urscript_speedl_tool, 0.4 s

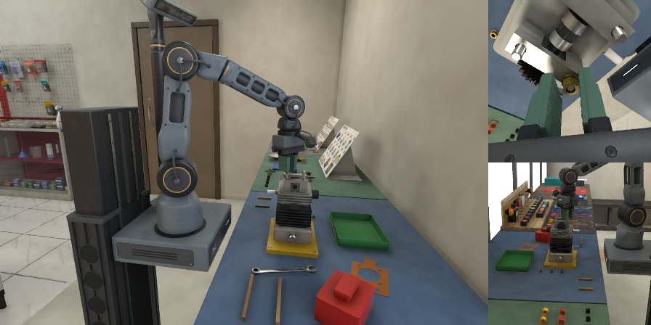R 141 223 824, 0 100 -1, -78 -1 -63, 20. Base. Camera 456, 0 25 97, 100 -1 0

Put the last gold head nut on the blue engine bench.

speedl(in_tool([0.000, 0.000, 0.000, 0.00, 0.00, 0.28]), a=5)
rq_move(255)
set_base([0.000, 0.000, 0.000])
